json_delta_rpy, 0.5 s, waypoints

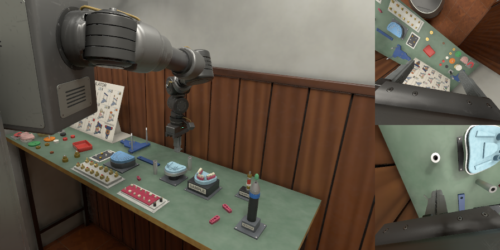R 600 -263 72, 1 0 -100, -93 36 -1, 2. L 562 293 428, 0 0 -100, 0 100 0, 110. Base. Camera -481 -556 587, 92 21 -34, 23 -97 2

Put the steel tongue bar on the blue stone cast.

{"right": {"position": {"x": -111.2, "y": -31.6, "z": 28.6}, "rotation": {"roll": 0.1, "pitch": 0.5, "yaw": 61.1}, "grip": 0.00}, "left": {"position": {"x": -0.7, "y": -0.1, "z": -0.1}, "rotation": {"roll": 0.0, "pitch": -0.1, "yaw": 0.0}}}
